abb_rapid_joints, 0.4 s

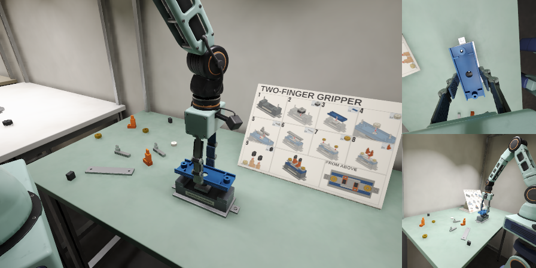R joints -4 27 -7 120 6 33 63, 447 -14 106, 1 1 -100, -94 -33 -1, 57. Torso joints 428. Base. Camera 123 -346 460, 60 65 -47, 74 -67 1
MoveAbsJ [-3.7,26.8,-6.7,119.9,6.2,33.1,63.0], vmax, fine, tool0;
g_MoveTo 57.3;
Set_torso [428.1];
Set_base [0.0,0.0,0.0];

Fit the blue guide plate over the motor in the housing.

MoveAbsJ [-3.4,29.9,-6.3,119.9,6.7,30.2,62.5], vmax, fine, tool0;
g_MoveTo 46.1;
Set_base [-0.1,0.0,0.0];
